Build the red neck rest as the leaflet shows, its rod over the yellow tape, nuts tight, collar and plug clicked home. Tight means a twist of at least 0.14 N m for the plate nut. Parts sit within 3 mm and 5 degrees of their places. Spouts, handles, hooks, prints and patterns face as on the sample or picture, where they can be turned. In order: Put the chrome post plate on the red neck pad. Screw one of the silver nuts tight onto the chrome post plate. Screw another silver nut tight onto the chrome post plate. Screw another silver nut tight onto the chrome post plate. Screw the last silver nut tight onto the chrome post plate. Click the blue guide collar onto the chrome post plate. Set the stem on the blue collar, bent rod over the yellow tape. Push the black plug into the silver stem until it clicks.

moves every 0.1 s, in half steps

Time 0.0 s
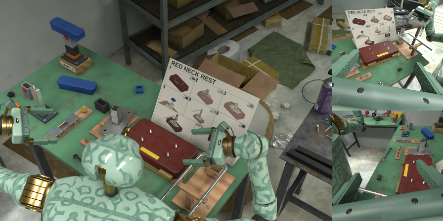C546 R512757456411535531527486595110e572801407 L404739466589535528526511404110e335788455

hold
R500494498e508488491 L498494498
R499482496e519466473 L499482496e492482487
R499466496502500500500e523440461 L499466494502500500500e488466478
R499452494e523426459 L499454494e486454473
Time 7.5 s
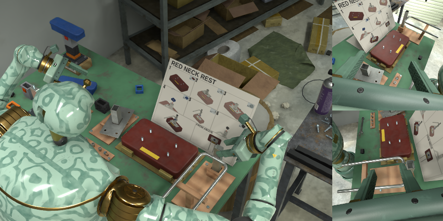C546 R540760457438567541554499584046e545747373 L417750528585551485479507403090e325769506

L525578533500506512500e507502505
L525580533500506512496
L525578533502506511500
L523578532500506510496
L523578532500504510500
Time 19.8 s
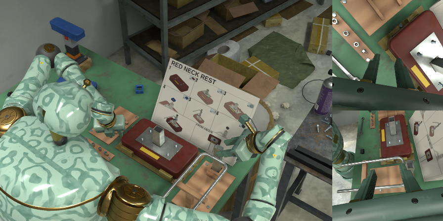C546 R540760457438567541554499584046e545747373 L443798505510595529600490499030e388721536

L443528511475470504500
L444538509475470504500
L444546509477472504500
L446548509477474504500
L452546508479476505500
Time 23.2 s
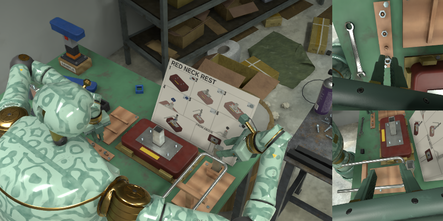C546 R540760457438567541554499584046e545747373 L425808507500600500581500558012e361734536

L555460501500460500500
L577476503500460500500
L592486505500460500500
L596490506498460500500
L598492506500462498500
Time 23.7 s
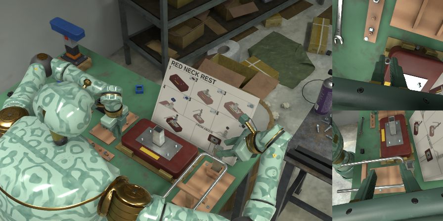C546 R540760457438567541554499584046e545747373 L446802509499600499555501584012e379734537

L598492506500462498500e585502488
L596492506500462498500
L586494506500464498500
L558504504500474498500
L530512503500484498500
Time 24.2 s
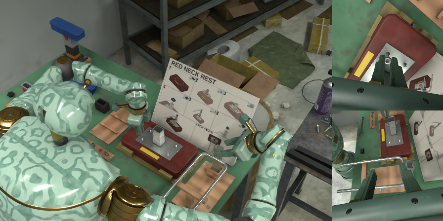C546 R540760457438567541554499584046e545747373 L467802510500600500529501596012e398735534

L510510502500492498500
hold
hold
L498512498
L499522496
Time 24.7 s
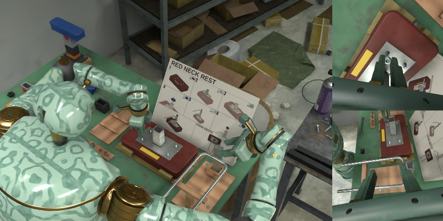C546 R540760457438567541554499584046e545747373 L468805510500600500526500596012e399737533

L498524498
L500518498
L500516498
L500514498
L500514500
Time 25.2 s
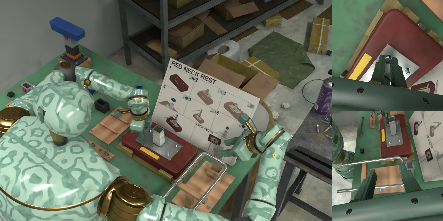C546 R540760457438567541554499584046e545747373 L468809510500600500526500596012e400740533

L500514500
L500510500
hold
hold
L498508500502546500500
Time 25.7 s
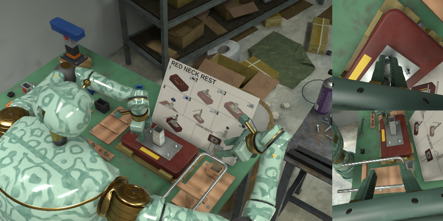C546 R540760457438567541554499584046e545747373 L468810510500600500529500596012e400741532

L498508500502592500500
L498508500502614500500
L498508500502616500500
L498508500502618500500
L498508498502618500500
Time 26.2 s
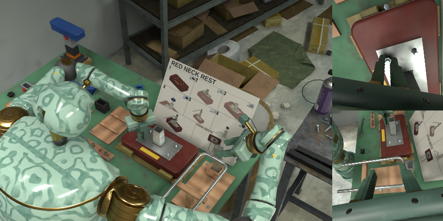C546 R540760457438567541554499584046e545747373 L468810510500600500597500526012e402735532

L498508498502618500500
L498508498502616500500
L498508500502616500500
L498508500500618500500
L498508500500618500500
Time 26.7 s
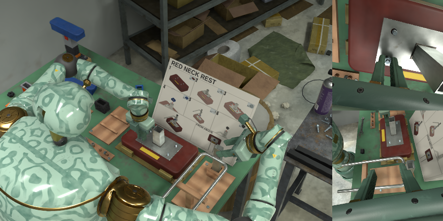C546 R540760457438567541554499584046e545747373 L468810510500600500571500430012e403729532

L498508500502618500500
L498508500502616500500
L498508500500616500500
L498508500500618500500e511482494
L498508500502618500500
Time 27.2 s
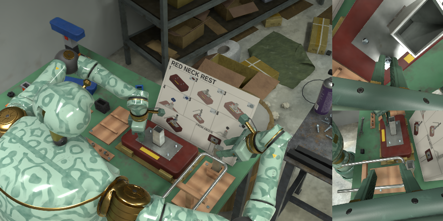C546 R540760457438567541554499584046e545747373 L467810510500600500475500403012e405724531

L498508500502616500500
L498508500502616500500
L498508500500618500500
L500508500502618500500
L500508498502618500500
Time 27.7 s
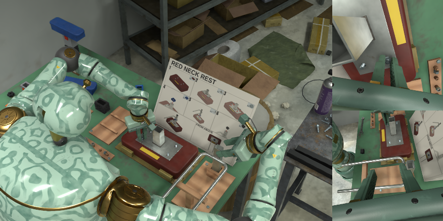C546 R540760457438567541554499584046e545747373 L468810510500600500404500473012e407721530

L500508498502616500500
L500508498500616500500
L500508498500618500500
L500508498502618500500
L500508498502614500500
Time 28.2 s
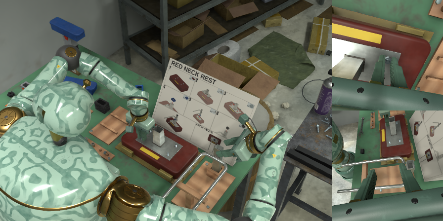C546 R540760457438567541554499584046e545747373 L468810510500600500428500569012e408718529

L500506498500596500500
L500506498500574500510
L500506498500542500509
L500506498500516500500
hold
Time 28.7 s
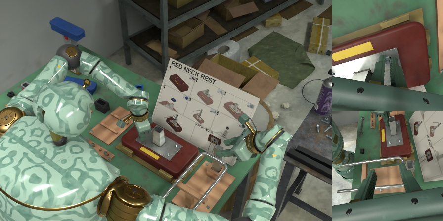C546 R540760457438567541554499584046e545747373 L468810510500600500464500593012e409717528

hold
hold
L500500500
L498504500
L498508500
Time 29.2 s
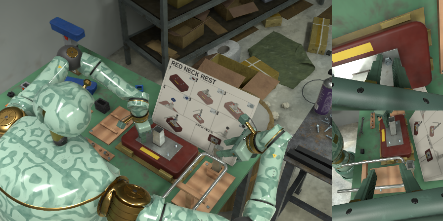C546 R540760457438567541554499584046e545747373 L468812510500600500464500593021e409718528

L498508500
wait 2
L498500500
L498494500500494500500
L498492500500454500500
L500494498498412500500
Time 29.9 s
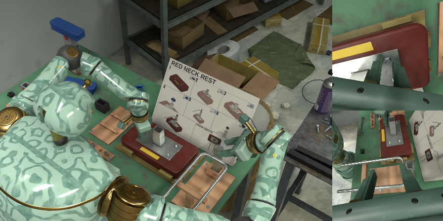C546 R540760457438567541554499584046e545747373 L468811510500600500453499588021e409718528

L500498498498390500500
L498500502500384500500
L498500502500384500500
L498498498498384500500
L500498498498384500500
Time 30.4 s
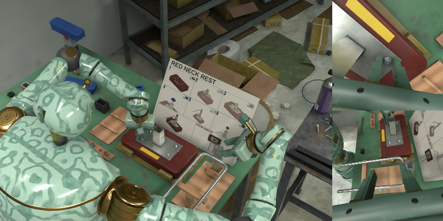C546 R540760457438567541554499584046e545747373 L468811510500600500400500506021e407720529

L500500500500384500500
L500500500500386500500e498506502
L498500500500386500500
L498498500500384500500
L498500500500384500500
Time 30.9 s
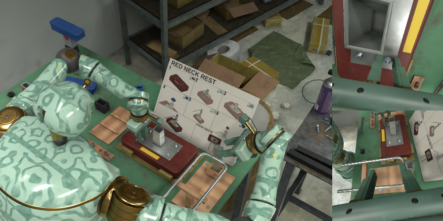C546 R540760457438567541554499584046e545747373 L468811510499600500445500417021e406723530

L500500500500384498500
L500500498500384498500
L498498498498384500500
L498498500498384500500
L500500502500384500500
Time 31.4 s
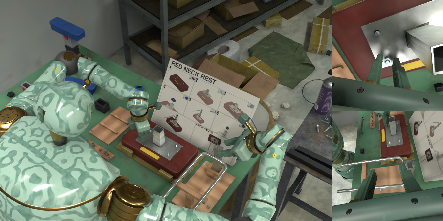C546 R540760457438567541554499584046e545747373 L468811510500600500535500406021e404727531

L500500500500386500500
L500500500498386500500
L498500500498384500500
L498500500500384500500
L498500498500384500500e496514501
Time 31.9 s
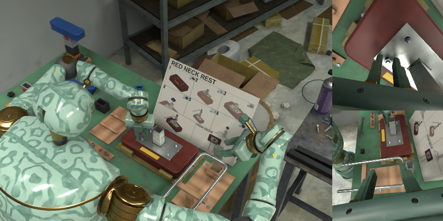C546 R540760457438567541554499584046e545747373 L467811510500600500600500493021e402733532

L500498498500384500500
L500498500498388500500
L500500500498406500500
L498500500500430500500
L500498500500460500500
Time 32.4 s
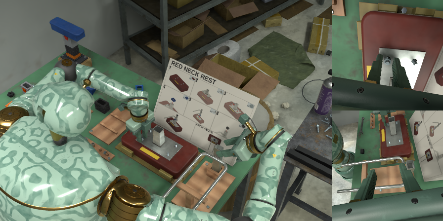C546 R540760457438567541554499584046e545747373 L468811510500600500568500573021e401737532

hold
hold
L498500500500502500479
hold
hold
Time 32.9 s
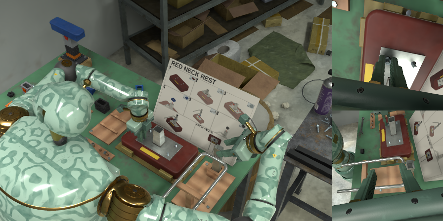C546 R540760457438567541554499584046e545747373 L468811510500600500564500577012e401737532

hold
L498500500500506500500
L498500500502546500500
L498500500502588500500
L498500500502610500500
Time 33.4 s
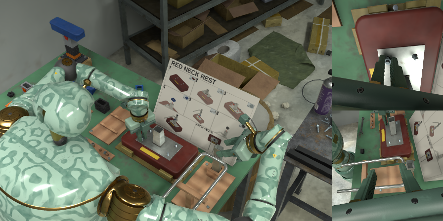C546 R540760457438567541554499584046e545747373 L468811510500600500589500545012e401736532

L498500500502616500500
L498500500502616500500
L498500500502616500500
L498500498502616500500
L498500498502616500500
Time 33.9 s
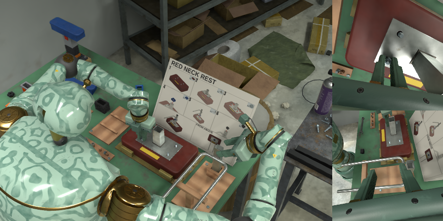C546 R540760457438567541554499584046e545747373 L468811510500600500584500445012e403730532

L498500498502616500500
L498500498502616500500
L498500498502616500500
L498498498500614500500
L498498498500616500500
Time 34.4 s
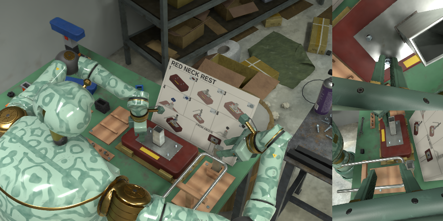C546 R540760457438567541554499584046e545747373 L468811510500600500495500400012e405725531

L498498498502616500500
L500498498502616500500
L500498498500616498500
L500498498500616498500
L500498498502616500500
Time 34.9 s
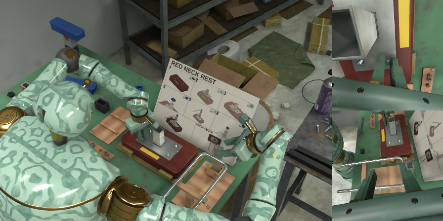C546 R540760457438567541554499584046e545747373 L467811510500600500411500454012e406722530

L500498498502616500500
L500498498502614500500
L500498500500614500500
L500498500500616500500
L500498500502616498500
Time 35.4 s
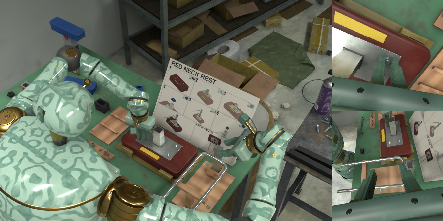C546 R540760457438567541554499584046e545747373 L467811510500600500416500554012e408719529

L500498498502612498500
L500498498502594500500
L500498498500572500500
L500498498500540500500
hold
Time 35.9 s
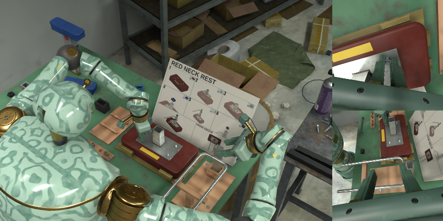C546 R540760457438567541554499584046e545747373 L467811510500600500464500593012e409717528

L500498500500502500500
hold
hold
L500498498500500500510
L500498498500500500509
hold
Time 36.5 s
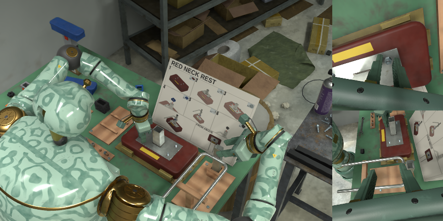C546 R540760457438567541554499584046e545747373 L468811510500600500465500594021e409717528

hold
L498500500500492500500
L498500500500454500500
L498500500500412500500
L500498500500388500500e498502502
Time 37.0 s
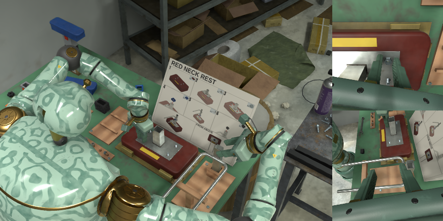C546 R540760457438567541554499584046e545747373 L468811510500600500430500571021e408718528

L500498500498384500500
L500498500498384500500
L498500500500384500500
L498500500500384500500
L498500500500384500500
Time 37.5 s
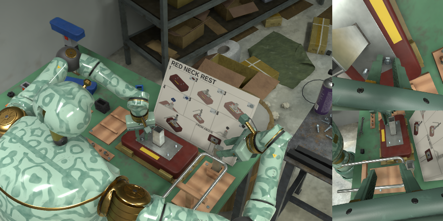C546 R540760457438567541554499584046e545747373 L467811510499600500403499474021e407720529

L500500500500386500500
L500498500500386498500
L498498500500384498500
L498500500498384500500
L500500500498384500500
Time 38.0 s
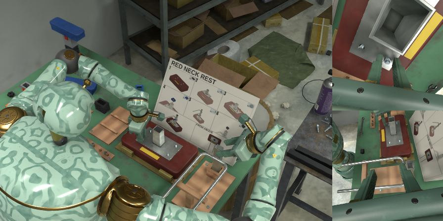C546 R540760457438567541554499584046e545747373 L467811510500600500463500407021e406724530

L500498500500384500500
L498500498500384500500e498510502
L500500500500384500500
L500498500498384500500
L498500500498386500500
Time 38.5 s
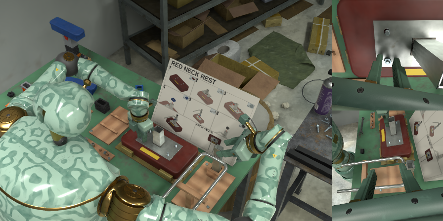C546 R540760457438567541554499584046e545747373 L468811510500600500570500428021e404727531

L498500500500386500500
L500500500500384500500
L500498500500384500500
L498498500500384500500
L498498500500384500500
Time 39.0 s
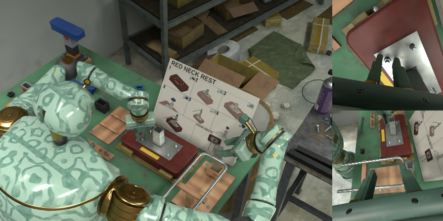C546 R540760457438567541554499584046e545747373 L468811510500600500599500514021e402733532

L498500500498388500500
L500500500498406500500
L500500500500428500500
L500498500500460500500
L498500498500486500500
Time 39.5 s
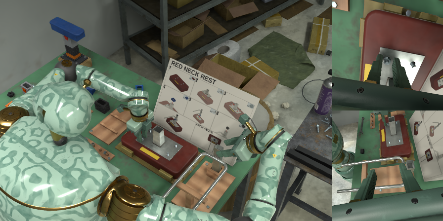C546 R540760457438567541554499584046e545747373 L468811510500600500563500578021e401738532

hold
L500500500500500500479
L500498500
hold
hold
L500498500500508500500
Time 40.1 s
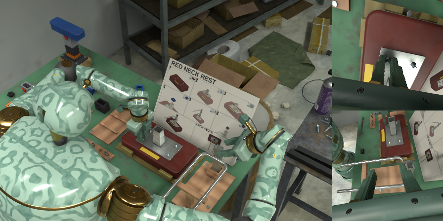C546 R540760457438567541554499584046e545747373 L468811510500600500563500578012e401738532

L500498500500548498500e504482501
L500498500502590498500
L500498498502610500500
L500498498502614500500
L500498498502616500500
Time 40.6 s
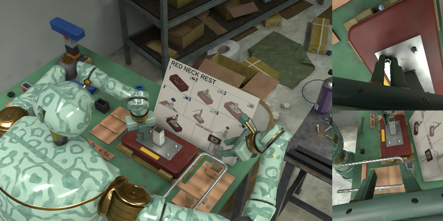C546 R540760457438567541554499584046e545747373 L468811510500600500599500515012e402733532

L498498498502616500500
L498498498502616498500
L498498498502616498500
L498498498502616500500
L498498498500616500500
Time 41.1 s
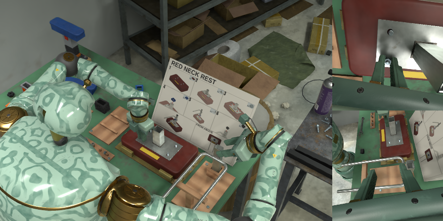C546 R540760457438567541554499584046e545747373 L468811510500600500563500422012e404728531

L498498500500614500500
L498498500502614500500
L498498500502616500500
L498498500502616500500
L498498500502616500500
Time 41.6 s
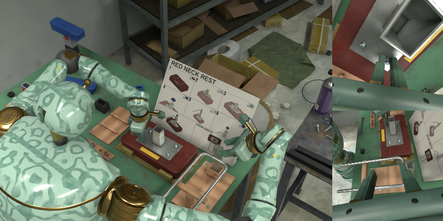C546 R540760457438567541554499584046e545747373 L468811510500600500465500407012e406724530

L498498500502616500500
L498498500502616500500
L500498500502616498500
L500498500502614498500
L500498500502614498500
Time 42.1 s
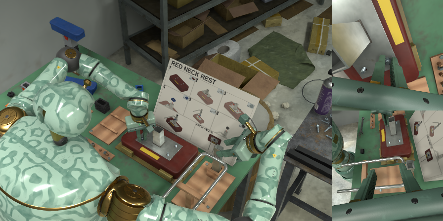C546 R540760457438567541554499584046e545747373 L468811510500600500401500483012e407721529

L500498500502616500500
L500498500502616500500
L500498500502616498500
L500498500502612498500
L500498500502596500500
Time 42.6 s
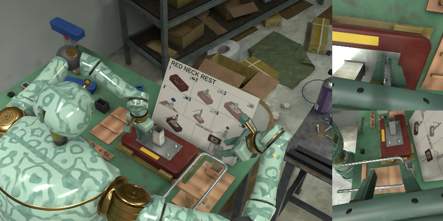C546 R540760457438567541554499584046e545747373 L467811510500600500435500576012e408718528

L500496500502572500500
L502496500500540500500
hold
hold
hold
